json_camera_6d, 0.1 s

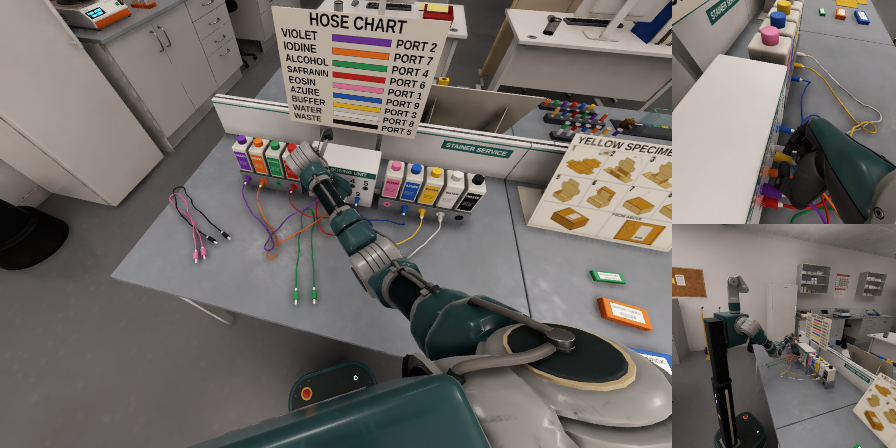R 2 -115 808, -8 5 100, 88 47 5, 0, tips 16 36 106, 18 58 108, 7 45 62, -10 43 56, -22 42 51. Base. Head -15 56. Camera 1514, 0 -56 -83
{"arm": {"position": [0.002, -0.115, 0.808], "rotation": [0.464, -0.882, 0.082, 0.882, 0.469, 0.052], "gripper": 0.000, "thumb": [0.016, 0.036, 0.106], "index": [0.018, 0.058, 0.108], "middle": [0.007, 0.045, 0.062], "ring": [-0.010, 0.043, 0.056], "little": [-0.022, 0.042, 0.051]}, "base": [0.000, 0.000, 0.000], "head": [-0.262, 0.978]}

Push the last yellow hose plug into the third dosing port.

{"arm": {"position": [0.004, -0.127, 0.812], "rotation": [0.479, -0.875, 0.069, 0.875, 0.482, 0.047], "gripper": 0.000, "thumb": [0.022, 0.062, 0.087], "index": [0.025, 0.033, 0.089], "middle": [0.007, 0.045, 0.062], "ring": [-0.011, 0.043, 0.056], "little": [-0.021, 0.041, 0.052]}, "base": [0.000, 0.000, 0.000], "head": [-0.262, 0.978]}
